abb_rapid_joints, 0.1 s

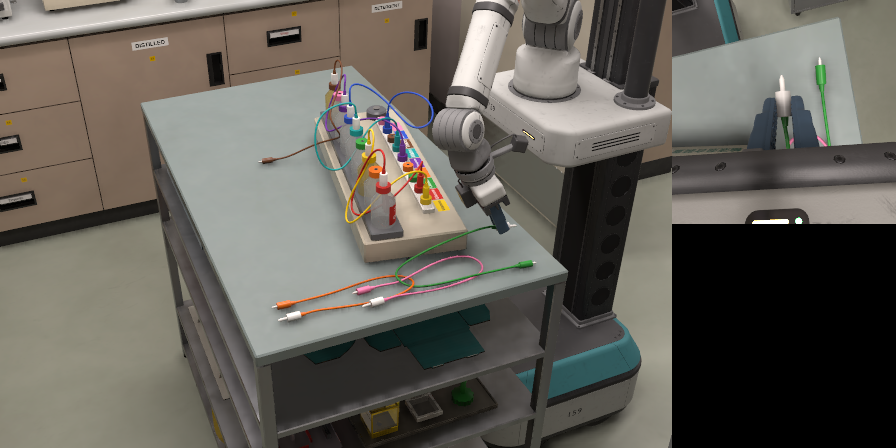R joints -41 47 89 21 62 37, 427 407 73, -40 7 -91, 16 99 1, 14. Torso joints 578. Base. Camera 1173 1487 924, -30 -78 -55, -92 38 -3
MoveAbsJ [-40.5,46.5,89.3,21.0,61.8,36.6], vmax, fine, tool0;
g_MoveTo 13.6;
Set_torso [578.4];
Set_base [0.0,0.0,0.0];

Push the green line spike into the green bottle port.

MoveAbsJ [-39.2,41.0,89.3,13.4,60.6,40.9], vmax, fine, tool0;
g_MoveTo 0.0;
Set_base [-0.1,0.0,0.0];
